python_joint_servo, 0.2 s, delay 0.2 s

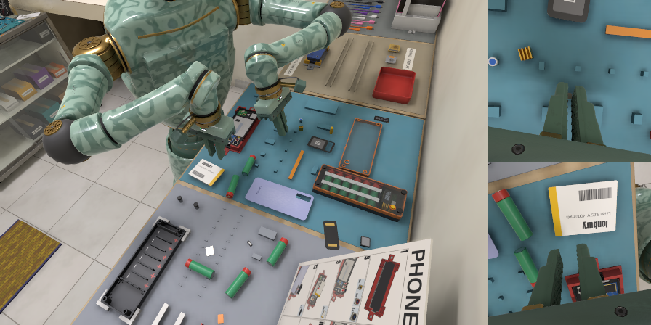R joints 103 33 -78 109 137 -125 3, 481 -114 72, -1 1 -100, -88 -48 0, 17. L joints 105 28 -90 118 113 -119 -30, 495 97 30, 30 11 -95, 36 -93 1, 6. Torso joints 199. Base. Camera 941 -293 610, -56 31 -77, 57 81 -9
right.servo_j([1.806, 0.568, -1.359, 1.911, 2.398, -2.185, 0.047])
right.gripper.move(0.017)
left.servo_j([1.833, 0.488, -1.562, 2.054, 1.974, -2.082, -0.515])
left.gripper.move(0.006)
torso.move(0.199)
base.move(0.000, 0.000, 0.000)

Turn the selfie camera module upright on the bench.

left.servo_j([1.776, 0.516, -1.463, 1.802, 2.262, -2.030, -0.805])
left.gripper.move(0.007)
